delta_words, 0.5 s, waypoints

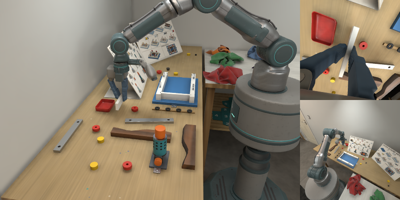R -124 525 990, 0 100 1, 99 0 -16, 11. Base. Camera 598, 0 48 88, 100 0 0

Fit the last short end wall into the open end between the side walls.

R right 110 up 41 away 121 cw 33 close 11 B500500500
